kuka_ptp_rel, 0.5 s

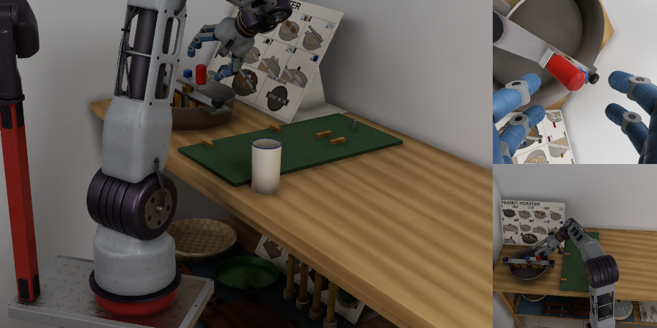R joints 19 9 106 54 68 -132, 845 20 162, 35 67 -66, -15 73 67, 64, tips 18 -40 147, 18 40 146, -18 40 147, -18 -40 147. Torso joints 173. Camera -901 -531 656, 89 23 -38, 26 -97 2

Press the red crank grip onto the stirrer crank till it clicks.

PTP_REL {A1 6.06, A2 17.98, A3 -2.81, A4 16.26, A5 23.67, A6 -1.96}
GRIP(64.3)
